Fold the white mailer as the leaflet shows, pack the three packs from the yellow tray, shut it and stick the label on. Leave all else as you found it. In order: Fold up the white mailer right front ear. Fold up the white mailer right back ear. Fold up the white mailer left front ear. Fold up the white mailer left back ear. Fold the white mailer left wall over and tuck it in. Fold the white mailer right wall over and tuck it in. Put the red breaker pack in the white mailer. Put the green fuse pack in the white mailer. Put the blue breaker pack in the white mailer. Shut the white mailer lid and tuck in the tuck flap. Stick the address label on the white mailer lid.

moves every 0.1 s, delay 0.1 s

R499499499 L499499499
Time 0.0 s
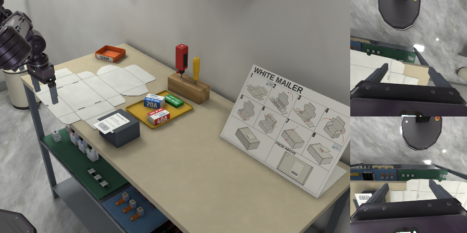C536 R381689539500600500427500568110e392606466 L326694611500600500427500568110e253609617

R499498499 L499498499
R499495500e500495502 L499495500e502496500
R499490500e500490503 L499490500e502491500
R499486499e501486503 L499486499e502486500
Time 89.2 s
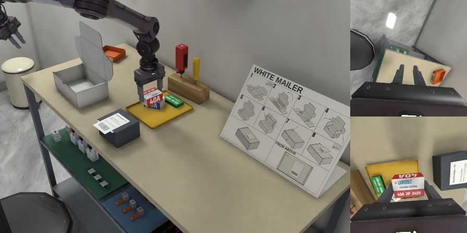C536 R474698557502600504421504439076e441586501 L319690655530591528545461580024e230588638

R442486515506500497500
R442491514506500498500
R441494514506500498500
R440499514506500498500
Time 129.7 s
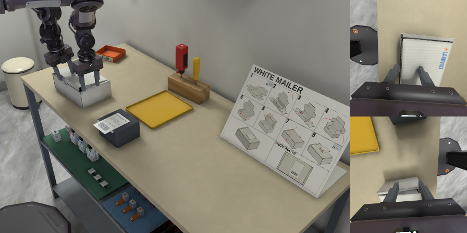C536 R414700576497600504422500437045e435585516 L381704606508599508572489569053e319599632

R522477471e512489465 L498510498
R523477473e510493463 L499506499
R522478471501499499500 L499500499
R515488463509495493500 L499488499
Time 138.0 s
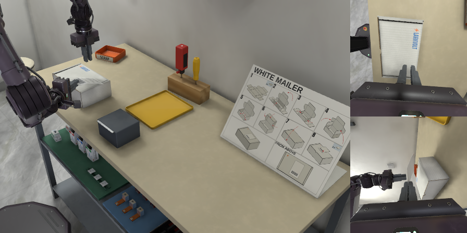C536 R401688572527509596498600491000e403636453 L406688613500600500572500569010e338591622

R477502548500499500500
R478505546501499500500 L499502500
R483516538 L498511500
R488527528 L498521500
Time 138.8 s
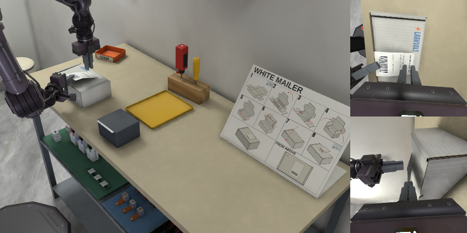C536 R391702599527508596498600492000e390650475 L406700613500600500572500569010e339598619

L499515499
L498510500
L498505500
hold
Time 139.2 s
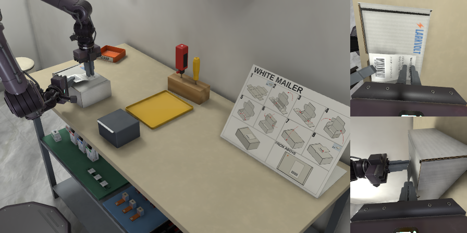C536 R391703599527508596497600492000e390650476 L406706613500600500572500569009e341602616

R498500499
hold
R498499499
R498496499
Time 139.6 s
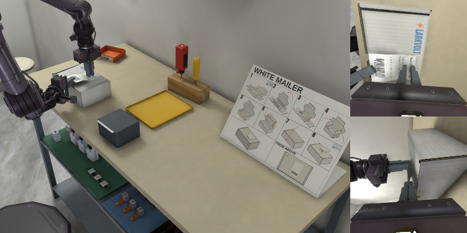C536 R391703598527508596497600492000e389650476 L406706613500600500572500569009e341602616

R498494499499500499512e506498500
hold
hold
hold
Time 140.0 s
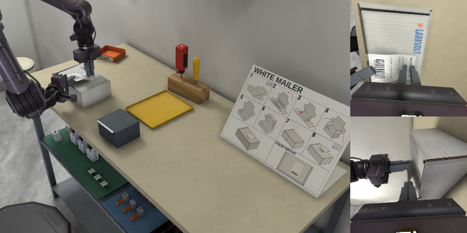C536 R391702599527509596497600492000e391650476 L406706613500600500572500569009e341602616

hold
hold
R500499499
R497499489
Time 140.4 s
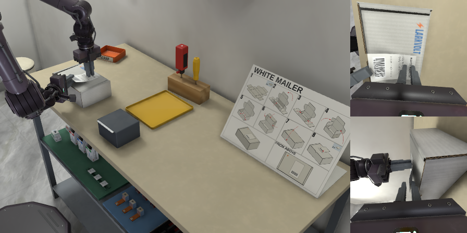C536 R390701598527509596497600492012e391650475 L406706613500600500572500569010e341602615

R494499476 L498503500
R491495466 L497498499
R492491461501500500500 L496492497
R498487460 L489490491
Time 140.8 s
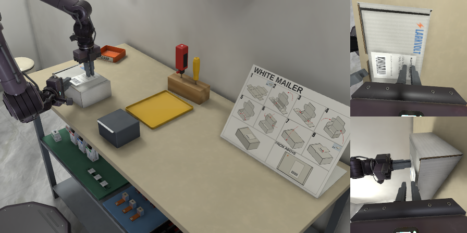C536 R388701589527509596498600491012e392648468 L406706613500600500572500569010e341602616

R506484461500500500528 L483493484
R514483463 L483500485e491499508
R520483466 L488506489e495500503
R524486469 L493509494
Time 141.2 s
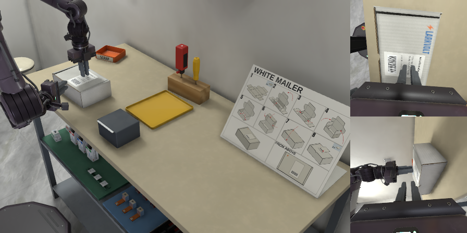C536 R392693570527509596497600491024e400637451 L400705607500600500572500569010e336601621

R526488473 L497509498
R522490477 L499506500
R517493482 L499503500
R509497491 L498498500
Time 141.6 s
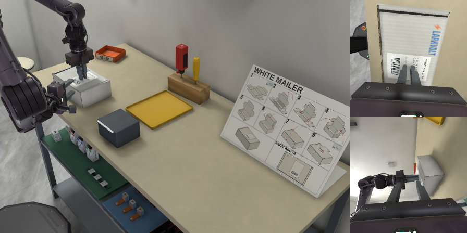C536 R401689559527509596497600491040e405630445 L399707606500600500572500569009e336601620

R503499498 L496493498
L489492491
L483494484500500499500
L483500485
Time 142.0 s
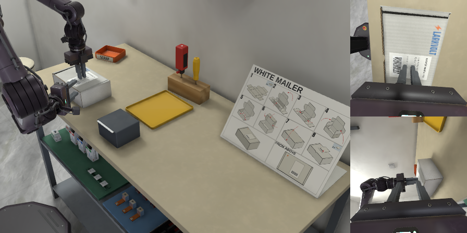C536 R405688557527509596497600492040e406627443 L397705604500600500572500569010e333601623

L487505489
L493509494
L498509498
L499505500
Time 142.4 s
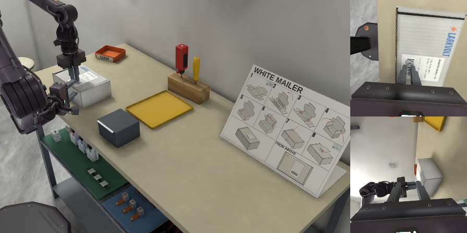C536 R404688557527509596497600492040e406627443 L392707600501600500572499570010e331602624

L499502500
L499495500
L497485501500500500530
L487472505500500500500
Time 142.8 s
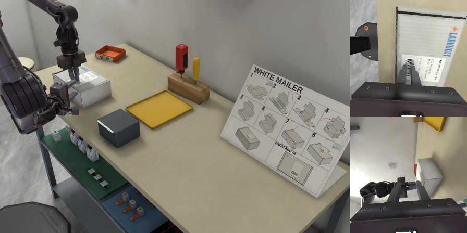C536 R404688557527509596497600492040e406628443 L392707600501600500572499569010e331602624

L475463511
L467466518e470478523
L463474524e466480521
L463480528
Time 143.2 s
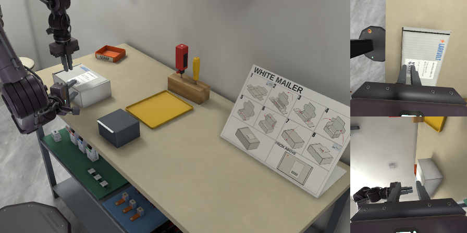C536 R404688557527509596497600492040e406627443 L384693605501600501572499569017e321594632

L465484529
L470487525
L476490519
L486494510
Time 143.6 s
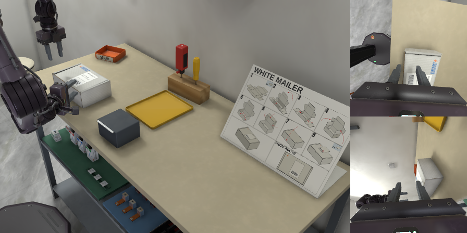C536 R404688557527509596497600492040e406627443 L368685618501600500572499569040e301588640

hold
hold
hold
hold
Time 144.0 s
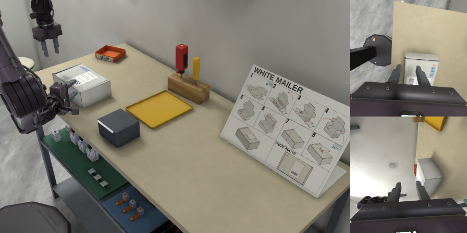C536 R404688557527509596497600492040e406627443 L366684619501600500572499569040e300588640

hold
hold
hold
hold
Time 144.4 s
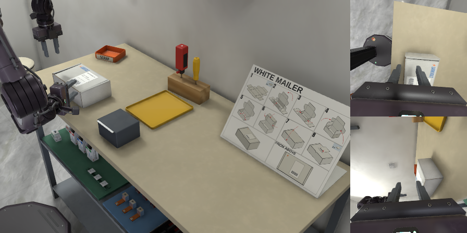C536 R404688557527509596497600492040e406627443 L366684619500600500572500569040e300588640

hold
hold
hold
hold
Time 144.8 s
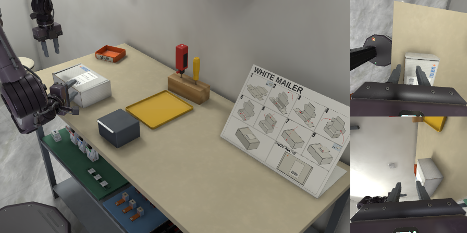C536 R404688557527509596497600492040e406627443 L366684619500600500572500569040e300588640

done
